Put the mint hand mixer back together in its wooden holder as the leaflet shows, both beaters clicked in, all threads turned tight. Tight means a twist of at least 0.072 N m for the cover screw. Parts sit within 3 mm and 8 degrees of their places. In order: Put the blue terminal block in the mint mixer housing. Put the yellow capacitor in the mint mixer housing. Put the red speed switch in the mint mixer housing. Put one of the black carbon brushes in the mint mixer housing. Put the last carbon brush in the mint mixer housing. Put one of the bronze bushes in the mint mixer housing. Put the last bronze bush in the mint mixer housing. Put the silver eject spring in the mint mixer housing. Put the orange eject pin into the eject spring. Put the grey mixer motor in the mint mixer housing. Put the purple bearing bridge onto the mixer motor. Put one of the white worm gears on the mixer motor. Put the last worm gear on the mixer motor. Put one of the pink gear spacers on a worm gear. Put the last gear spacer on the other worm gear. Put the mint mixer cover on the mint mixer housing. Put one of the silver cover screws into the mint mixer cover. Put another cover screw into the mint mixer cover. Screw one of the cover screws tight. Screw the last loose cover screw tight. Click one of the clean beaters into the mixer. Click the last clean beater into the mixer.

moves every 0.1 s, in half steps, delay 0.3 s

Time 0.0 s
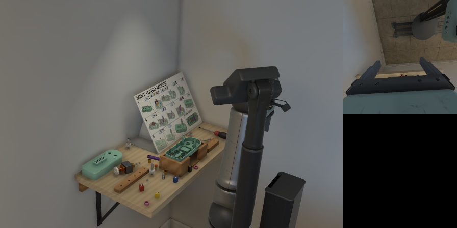C526 R595700618500600500444500417110e561623536

hold
R498488500
R496472503
R486450511
R469432520500502502500
R449428532502504502500
R437434541502504502500
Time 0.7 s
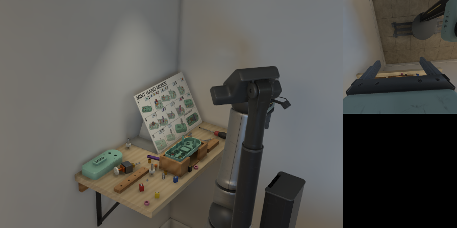C526 R594694619500600500444500417110e561623535

R429444546500504502500
R424452549501504504500
R420460552503506504500
R418464552
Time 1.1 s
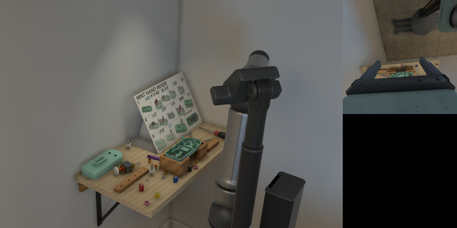C526 R581679627499600501442500419110e560624539

R416470553502504502500
R415474555503506504500
R415478555503506504500
R415482555503504504500
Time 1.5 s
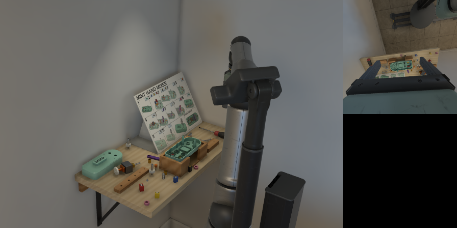C526 R563671639497600503439501421110e559626548

R415484555503504504500
R415488557503506504500e483534570
R415494557503506504500e477540574
R417500555503504504500
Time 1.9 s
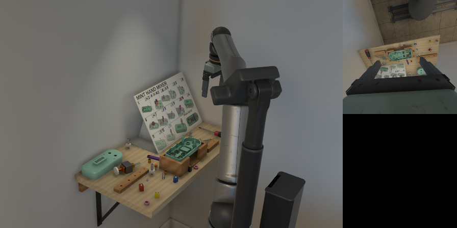C526 R544667651495600505436500423110e556631561

R431506542503504504500
R453514529
R478512514
R491508506
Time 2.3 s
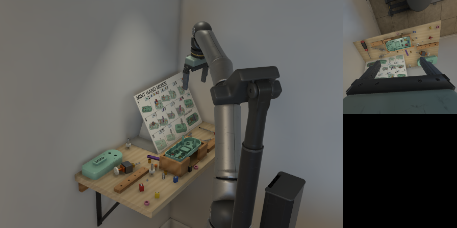C526 R526666662493600506433500426110e550640576

hold
hold
hold
hold
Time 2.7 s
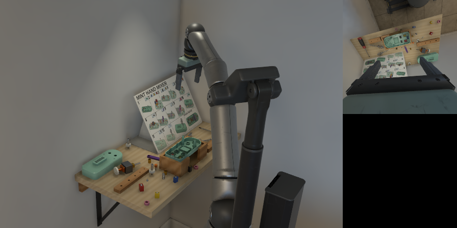C526 R523668664493599507433500426110e548642578

B500499500
R500498498
R497500496 B500497500
R495500493 B500496500
R495500493 B500496500
R494500491 B500496500
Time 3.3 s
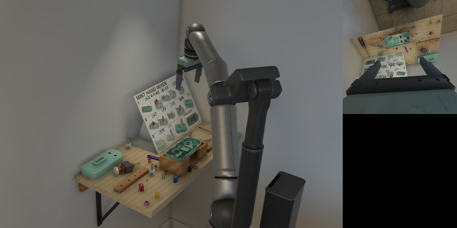C526 R523668664493599507433500426110e549642578

R494500491 B500494500
R494500491 B500493500
R494500489 B500493500
R491498485 B500492500
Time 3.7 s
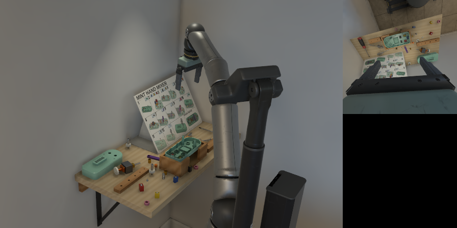C526 R523668664493599507432500426110e550640578

R489500486 B500491500
R489502486 B500491500
R488500482 B500491500
R488498482 B500490500
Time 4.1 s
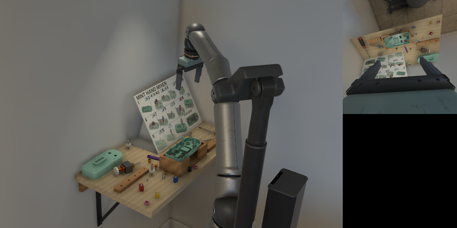C526 R524668665493599507433500426110e552638578

R488500482 B500488500
R486500480 B500488500
R486500480 B500487501
R486500478 B500487501
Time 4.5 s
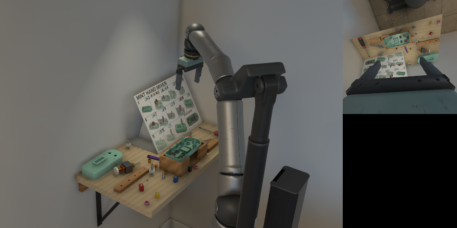C526 R523668664493599507432500426110e554635578

R486500478 B500487500
R483498477 B500486500
R483500475 B500485500
R485502476 B500485500
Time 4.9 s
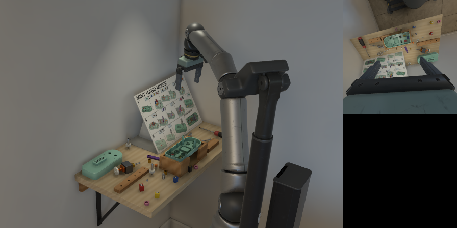C526 R523668664493599507433500426110e557633578

R485500474 B500485500
R483498473 B500485500
R483498475 B500484500
R483500473 B500483500
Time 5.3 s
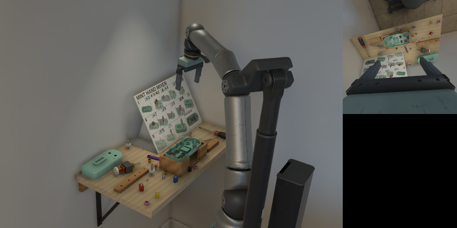C526 R523668664493599507433500426110e560631578

R483500473 B500483500
R483500473 B500483500
R480500471 B500484500
R480500471 B500483501
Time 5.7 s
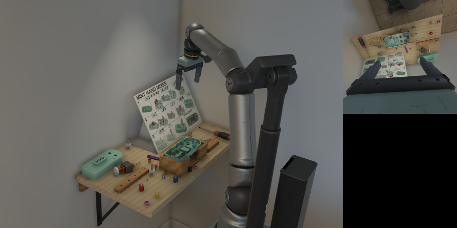C526 R523668664493599507433500426110e564628580

R480500471 B500483501
R481500473 B500483500
R482500471 B500483500
R482498471 B500483500
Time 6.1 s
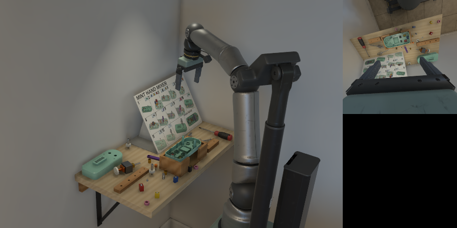C526 R523668664493599507433500426110e567627581

R480500471 B500483500
R481500473 B500483500
R483500473 B499483500
R483500473 B499483500
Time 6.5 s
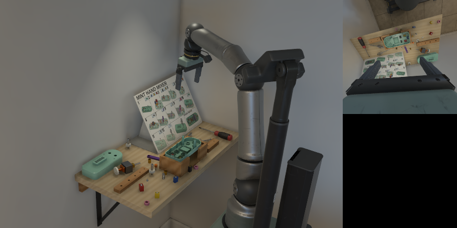C526 R523668664493599507433500426110e571625583

R482500471 B501483500
R481500473 B501484500
R483500475 B499484500
R485500472 B499484501
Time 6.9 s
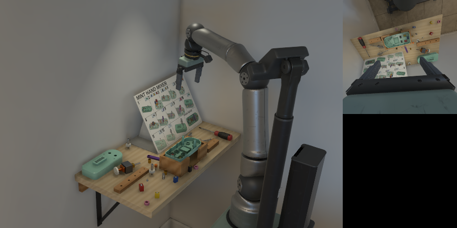C526 R523668664493599507433500426110e575624585

R483500475 B500484501
R481500477 B500485500
R485500476 B500486500
R485500476 B500486500
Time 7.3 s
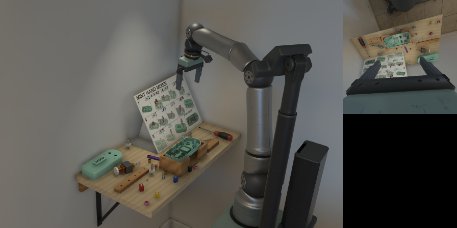C526 R523668664493599507433500426110e579624587

R483500477 B500486500
R486500478 B500487500
R486500480 B500488500
R488500480 B500488500
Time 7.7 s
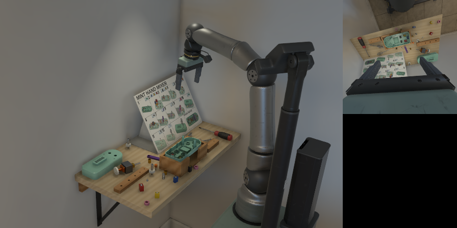C526 R523668664493599507433500426110e583623590

R488500482 B500488500
R488500482 B500489500
R488500482 B500490500
R489500484 B500491500
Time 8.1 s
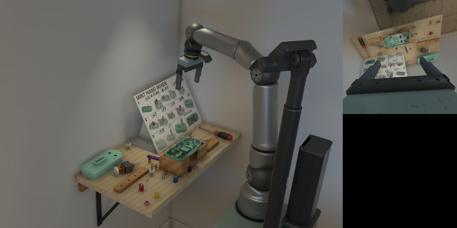C526 R523668664493599507433500426110e586623592

R491500487 B500492500
R491500487 B500492500
R491500487 B500492500
R494500489 B500493500
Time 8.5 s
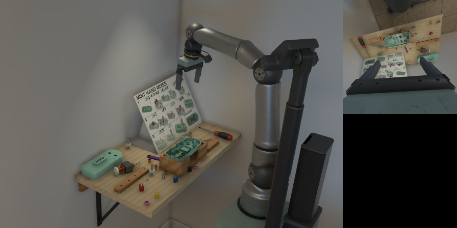C526 R523668664493599507433500426110e588623594

R494500491 B500495500
R494500491 B500495501
R495500493 B500496501
R497500496 B500497500
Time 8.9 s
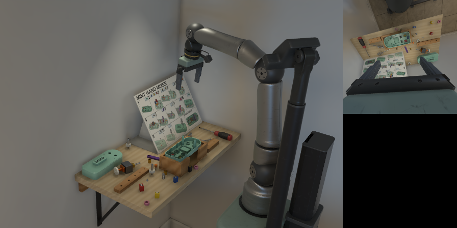C526 R523668664493599507433500426110e590623596

R497500494 B500498499
B500498500
hold
hold
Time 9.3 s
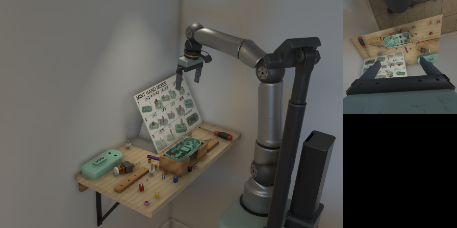C526 R523668664493599507433500426110e590623596

hold
R498508488
R493522473498502498492
R488544458497502496500
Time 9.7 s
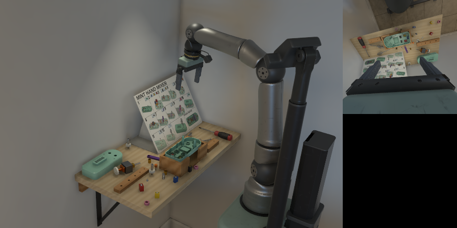C526 R523668664493599507433500426110e590623596

R486568450497502496468
R488580445497502496500
R488584449497502496471
R487590454495502497500
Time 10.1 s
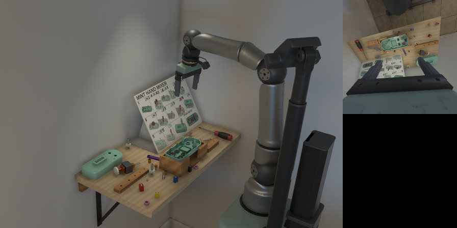C526 R521678656495600505432500427072e591622592

R487592456496502499490
R488592458498502498500
R490592459498502498500
R491594463498502498500
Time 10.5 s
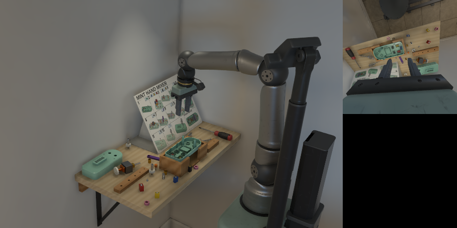C526 R518700644497600503431500428033e591622590

R492594467498502498500
R492596471
R493596475500500498500
R496598478500500498500
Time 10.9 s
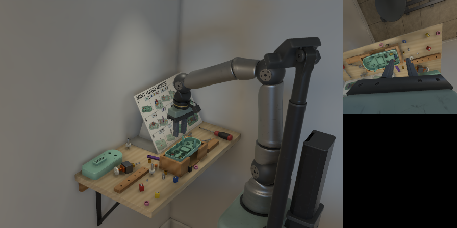C526 R516718637499600501430500429033e588623595

R495598483
R496596489498502500500e459522563
R498592490
R499570496
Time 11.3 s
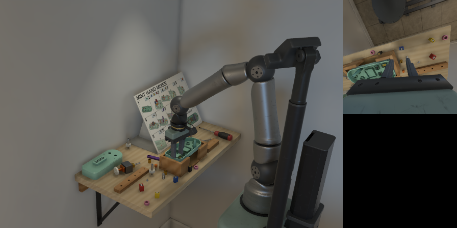C526 R515740632500600501429500429033e581625605

R499546496
R500524500
hold
hold
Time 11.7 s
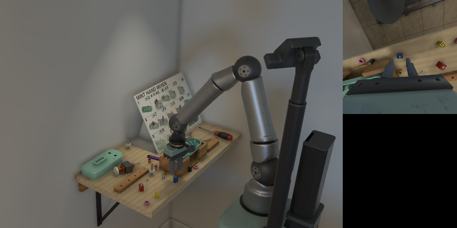C526 R515756631500600500429500430033e573630615

hold
hold
R500516498500498500500
R502532498
R500534500500498498500
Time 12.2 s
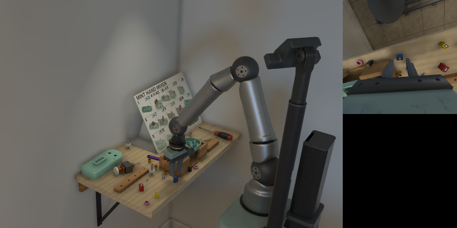C526 R515757631500600500429500430033e572630616

R502524500
R500512500
hold
R500500500
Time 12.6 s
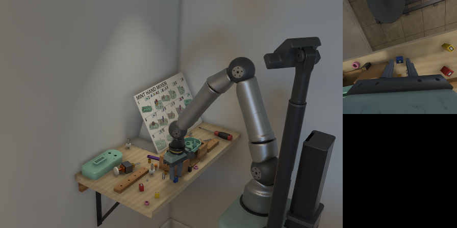C526 R515763631501600500430500429033e568633619

R500500500500500500467
hold
hold
hold
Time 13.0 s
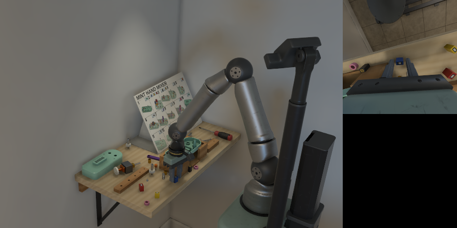C526 R515764631501600500430500429025e568633620

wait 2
R500486500
R500468500
R500448502500506500500
R498436511500518500500
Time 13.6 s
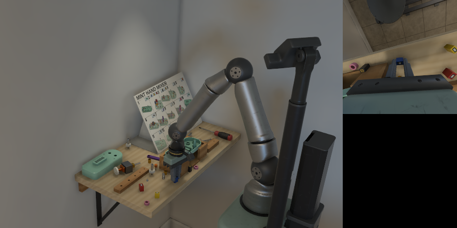C526 R515763631501600500430500429019e569632619

R497432525500544500500
R495436538500566500500
R496448544500578500500
R496462544500580500500
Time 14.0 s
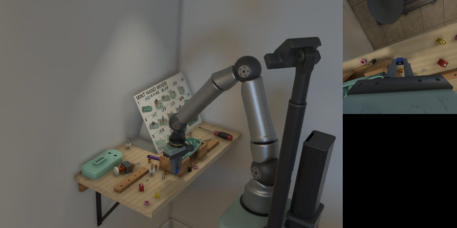C526 R514750633500600500419500441019e575628612

R495474546502582500500
R495480546502582500500
R496486544500578500500
R495492540500570500500e495506517
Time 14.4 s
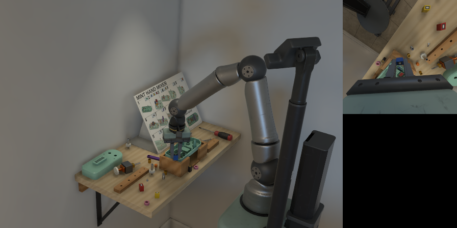C526 R513740643500600500400500499019e577627610

R498500531500554500500
R500506520500536502500
R498504511502518502500
R498502502502506500500
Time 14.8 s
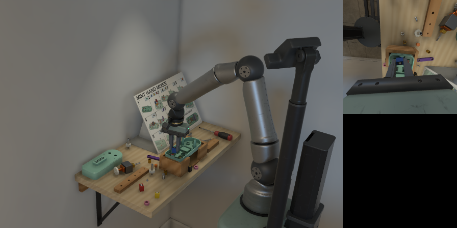C526 R513739652501600500413501549019e576628613

hold
hold
R500512500
R500524500498500500500
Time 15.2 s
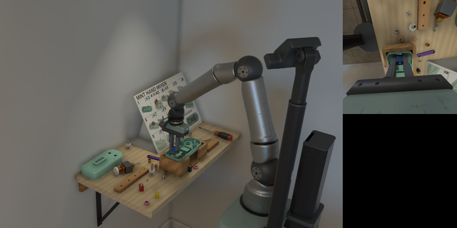C526 R513739653500600500417500556019e575629613

R500528500
R502528500
R502524500
R500518500
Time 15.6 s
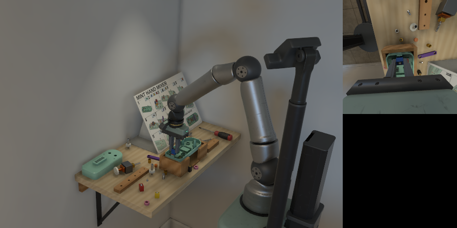C526 R513743653500600499417500556019e573630615

R500514500
R500512500
R500508500
hold
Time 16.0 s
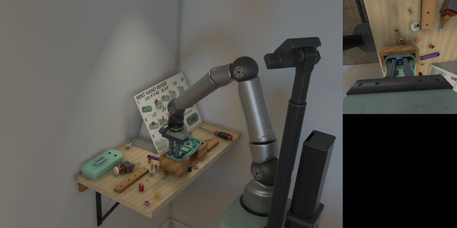C526 R513748653500600500417500556019e572631617

hold
R500500500500500500510
R500500500500500500508
hold
hold
